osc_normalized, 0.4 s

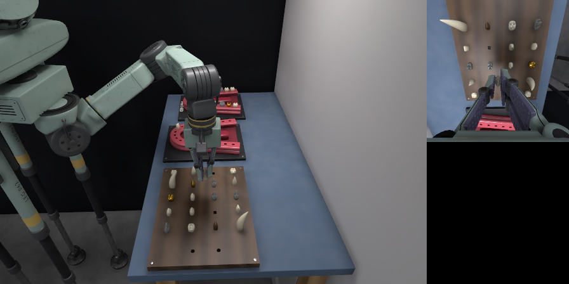R 666 -93 93, 1 -1 -100, -99 -14 -1, 10. Camera 770 -622 584, -12 80 -59, 99 14 -1

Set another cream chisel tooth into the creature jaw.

[-0.316, 0.537, 0.005, 0.002, -0.002, -0.076, 1.00]
